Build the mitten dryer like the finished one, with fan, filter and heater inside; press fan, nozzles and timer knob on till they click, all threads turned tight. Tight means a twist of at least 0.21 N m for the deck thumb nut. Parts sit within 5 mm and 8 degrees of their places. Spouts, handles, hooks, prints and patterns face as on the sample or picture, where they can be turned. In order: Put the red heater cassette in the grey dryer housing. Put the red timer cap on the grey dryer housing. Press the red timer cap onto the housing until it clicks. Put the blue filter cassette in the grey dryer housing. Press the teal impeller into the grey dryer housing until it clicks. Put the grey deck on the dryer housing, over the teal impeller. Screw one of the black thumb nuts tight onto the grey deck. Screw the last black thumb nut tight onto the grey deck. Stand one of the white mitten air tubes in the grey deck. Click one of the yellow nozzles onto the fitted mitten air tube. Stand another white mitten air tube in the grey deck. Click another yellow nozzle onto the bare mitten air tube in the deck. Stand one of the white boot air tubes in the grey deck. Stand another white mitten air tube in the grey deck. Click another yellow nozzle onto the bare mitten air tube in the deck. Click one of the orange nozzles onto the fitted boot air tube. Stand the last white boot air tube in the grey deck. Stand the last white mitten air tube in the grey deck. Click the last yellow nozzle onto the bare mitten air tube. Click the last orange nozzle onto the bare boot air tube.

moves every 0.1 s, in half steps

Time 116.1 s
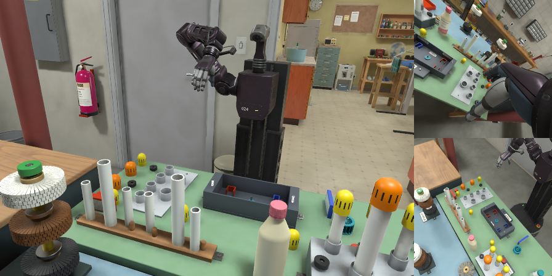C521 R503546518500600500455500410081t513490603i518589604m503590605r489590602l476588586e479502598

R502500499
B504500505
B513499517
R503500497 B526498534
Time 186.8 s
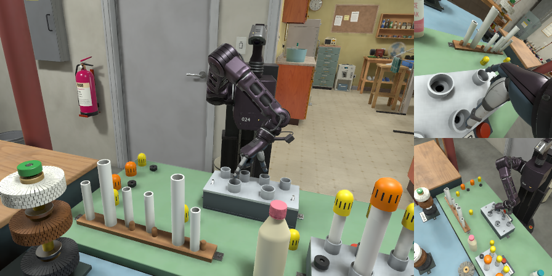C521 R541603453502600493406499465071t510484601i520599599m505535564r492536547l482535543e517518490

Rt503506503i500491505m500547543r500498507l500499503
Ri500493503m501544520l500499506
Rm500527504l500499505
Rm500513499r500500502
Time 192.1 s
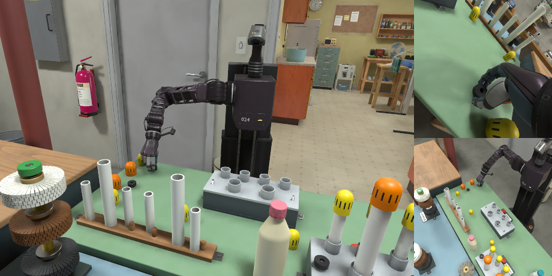C521 R450630509500600500489500401030t513517605i520559605m505559605r492534555l482533550e452576598

Rt500504500i500495500m500495500
Rt500501500i500499500m501500500
R507488494t500507499i500498499m500498499
R515470488t501512497i500496498m500496498r500500497l500500498
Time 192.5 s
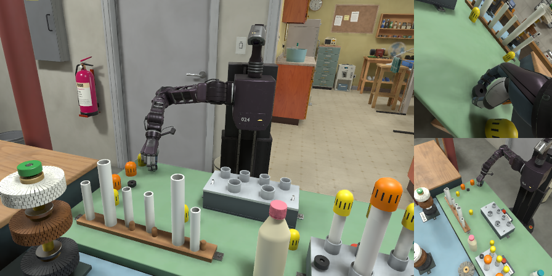C521 R450629508500600500489500401028t513518605i520558605m505558605r492534555l482533550e452576598

R530450472t501515496i499494498m500494497e486498479
R552438454t501513497m500494498l501500498e472496455
R569434437t501513497i499492499m500493498r500500498l501500498e459490428
R579442428r500500498e451480405
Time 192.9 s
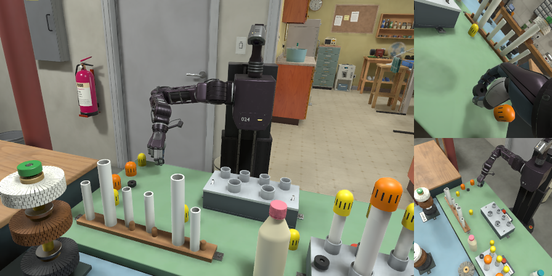C521 R461617499500600500489500401026t513519604i520557605m506558605r492534552l483533547e447574590

R584450423r500500498l500500498e449466387
R589460420e454450365
R591464421i499493498r500500498l500500498
R590460422
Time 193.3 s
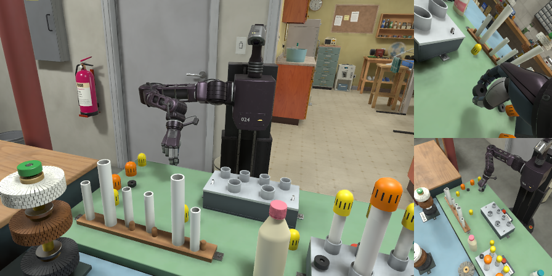C521 R477609484500600500489500401026t513519604i520557605m506558605r492534550l482533545e438565564

R590456422
R590454422r500501498l500501499
R590458422e536424359
R591468421
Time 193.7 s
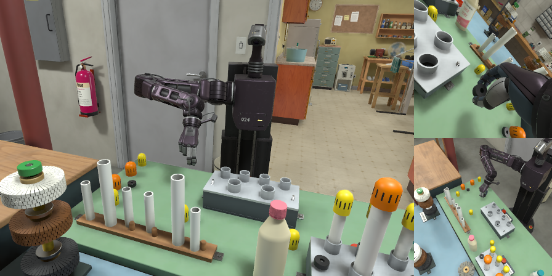C521 R494601469500600500489500401026t513519604i520557605m506558605r492534548l482534544e441550535

R588486424t501511498i499494499r500501499l500501499
R585506429t501509498i499495499m499495499
R566520444t501511498
R544530462t501513497i499494498m500494498r499501499l500501499
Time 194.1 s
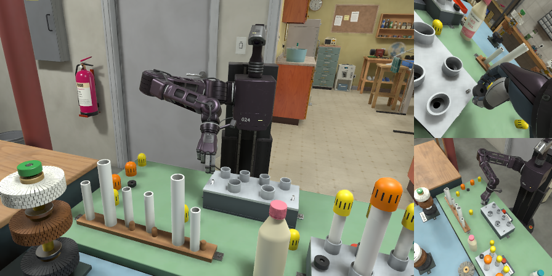C521 R509602455500600501489501401026t513519604i520557606m505558605r492535547l482534543e452543513

R522526482t502514497i499493498m500493498
Rt501510498i500495499m500495498
R502504501
hold
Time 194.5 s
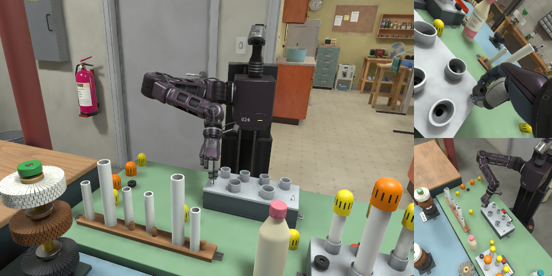C521 R511605454500600500489500401026t513519604i520557605m505557605r491536547l482535542e455545509

hold
hold
R503502503496500501500
R503508505494500501500
R503510505494500501500e500502500
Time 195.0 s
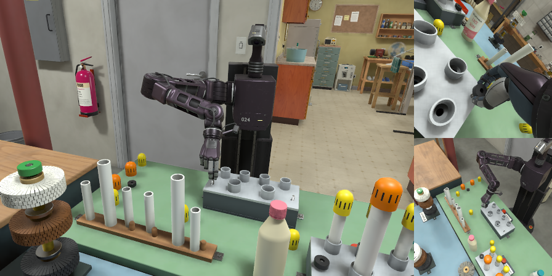C521 R511606454500600498489498401026t513519604i520557606m505557605r491536547l482535542e454545509

R503510503
R502510501
R502512501
R502512501
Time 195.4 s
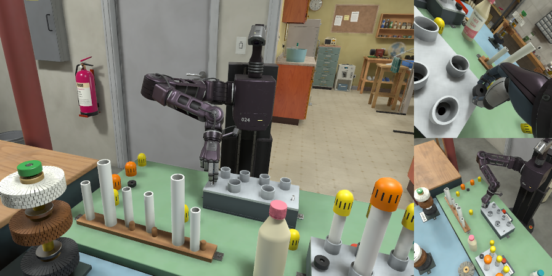C521 R511608455500600497489497401026t513519604i520557606m505557605r491536547l482535542e455546509

R502512501
R502512501
R502510501
hold
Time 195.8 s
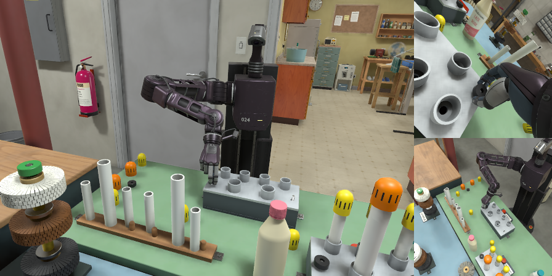C521 R511611455500600497489497401026t513519604i520557606m505558605r491536547l482535542e455547508

R502500501
Rt502512497i499494498m500494498
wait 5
R502498501t501507499i499496499m500496499
Rt500501500i500499500m500499500
R502496500500492502500t500499500i500501500m500501500
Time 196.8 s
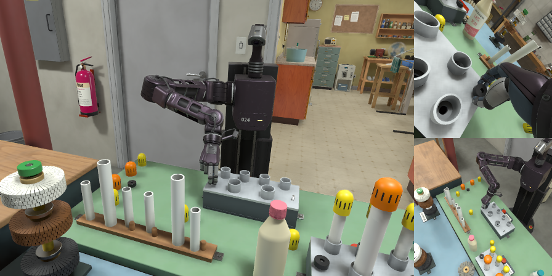C521 R511611455500600497489497401027t513518604i520558605m505558605r491536547l482535542e455547508

R502498500502482501500t500499500i500501500
R502498501504476499500
R502498500504474499500
R501502489504482499500
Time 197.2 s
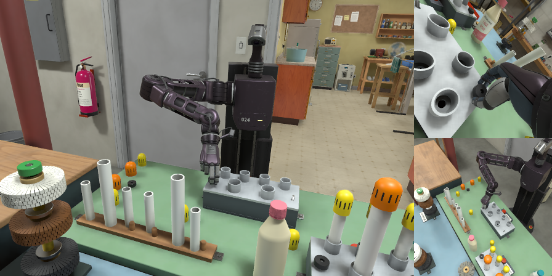C521 R511610454500600499505499400030t513517604i520559605m505559605r491536547l482535542e453547511

R508508482
R535508493500500500500
R558504508t500506499
R541502523t501507499
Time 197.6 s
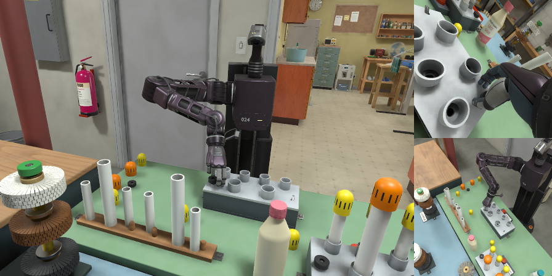C521 R517612454500600500506500400029t513517604i520559605m505559605r491536547l482535542e456548506

R497500530500502502500t500503500i500501500m500501500r500500502l500499503e491496513
R443498521r500499503l500499502e459500552
R415498507500502500500t499500501r500498506l501498505e451506568
R421500489i500501500l500500503e464506554
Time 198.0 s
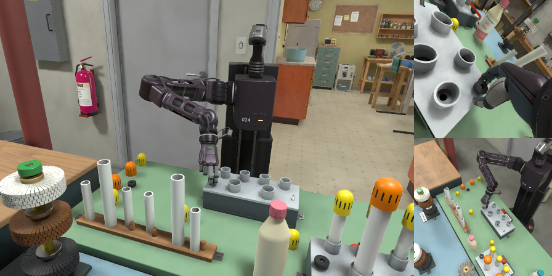C521 R507611456500600500505500400032t513519605i521565606m505562606r491534551l482534546e451548513

R451502479m500495499r500500503e484502525
R510498475500502500500i499496500m500499500r500500502l500500501
R561500478i500499500l501499502
R588500496r500500502l501499502
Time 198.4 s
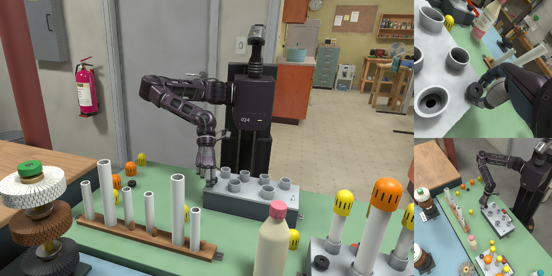C521 R509612452500600500504500400034t506514605i520560605m505560605r491534554l482533548e452548511

R586500513t503501500l501499502
R547498523498502500500t508508500
R497500528
R444498522t501501500e459504552
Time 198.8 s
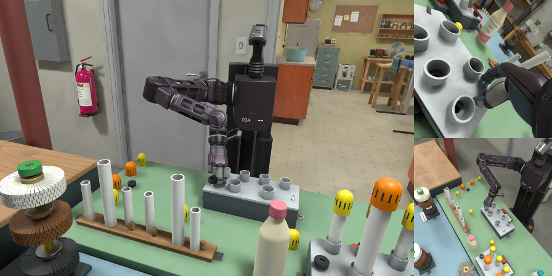C521 R516612456499600500503500400029t513519605i520560605m505560605r491534555l482533550e456548506

R416498509e448502571
R421500491502502500500t499499500
R451502479m499495499
R510498475500502500500
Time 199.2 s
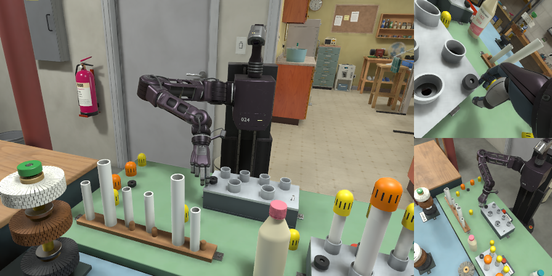C521 R503612454500600500503500400030t513518605i520560605m505560605r491534555l482533550e449548516

R561498479
R589498494
R585500511500502500500m501500500e544488446
R549500523t507509500
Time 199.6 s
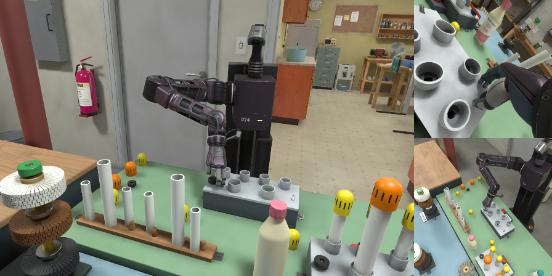C521 R518611454500600500502500400031t511516605i520560605m505560605r491534555l482533550e457547505

R497500528t503504500
R442498523t501501500
R414498511500502500500
R422500493m499497499
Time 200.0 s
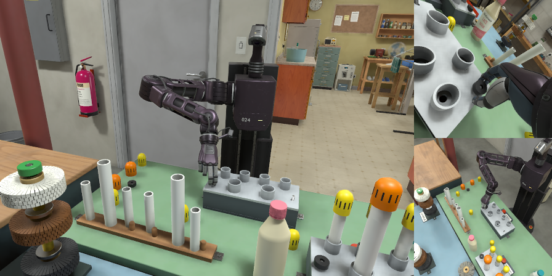C521 R507611456500600500501500400033t513518605i521565606m506562606r491534555l482533550e452548512

R452502481m499495499
R510500475
R560500477500502500500e542486444
R587500492
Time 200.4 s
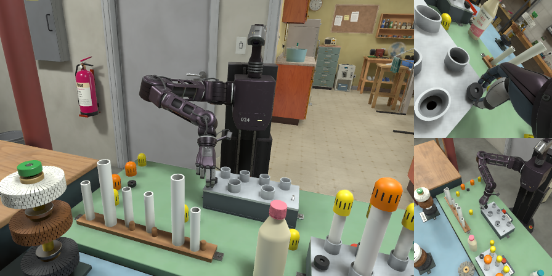C521 R510612452500600501500501400035t507513605i520560605m505560605r491534555l482533550e453548511

R585498509498502500500m500501500
R549498523t506509500
R499498529t502504499
R442500525500502500500t500501500
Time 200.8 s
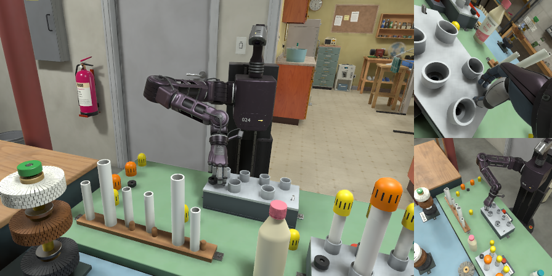C521 R516612456500600500499500400029t513519605i520560605m506561605r491534555l482533550e457547505

R414500511
R422500493m499496499e462506555
R452500481m499494499e482498527
R510498475500502500500m500498500e514494480
